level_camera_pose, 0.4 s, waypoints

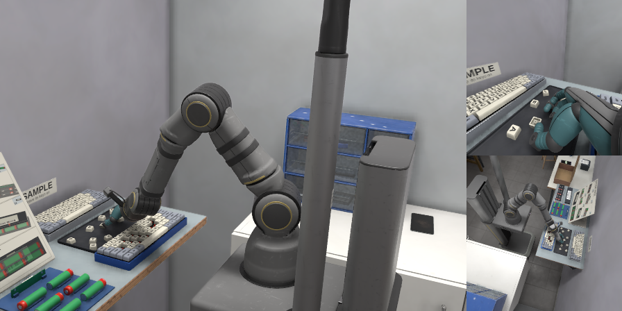R -319 612 1265, -72 68 12, 17 0 99, 14, tips 14 21 91, 15 58 92, 5 36 63. Base. Camera 635, 1 31 95, 100 -4 0
R420653566428568512517500599014t500500500i500500500m500500500 B500500500

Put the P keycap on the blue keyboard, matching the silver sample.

R417656567428568513517500599013t500501500i500499500
